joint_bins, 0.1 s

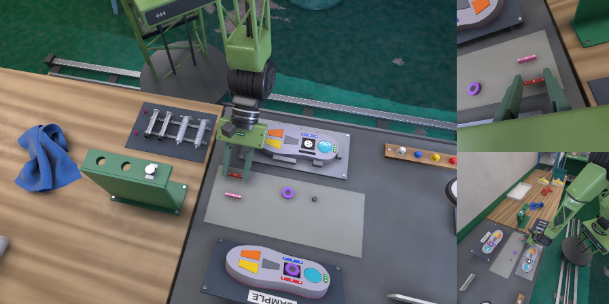R joints 0 42 125 50 -41 167, 848 -119 18, 58 -50 -64, -66 -75 0, 39. Torso joints 570. Base. Camera 1100 -223 723, -41 15 -90, 45 89 -5

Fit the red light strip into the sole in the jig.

128 127 128 129 129 126 71 128 128 128 128
